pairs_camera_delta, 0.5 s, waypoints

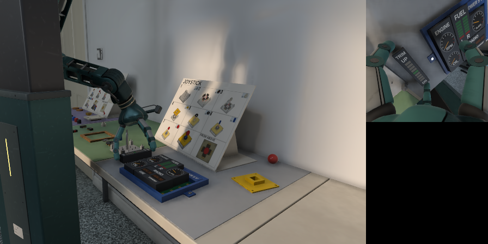R -140 92 836, 26 96 -13, -37 -3 -93, 144, tips 0 -81 152, 70 40 152, -69 40 153. Base. Camera 1122, 3 -98 -22

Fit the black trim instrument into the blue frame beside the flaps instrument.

position x=-1 y=+0 z=-1 grip=-13 thumb thumb_x=+0 thumb_y=+10 thumb_z=+0 index index_x=-8 index_y=-4 index_z=+0 middle middle_x=+7 middle_y=-4 middle_z=+0 | base forward=+0 left=+0 turn_left=+0.0
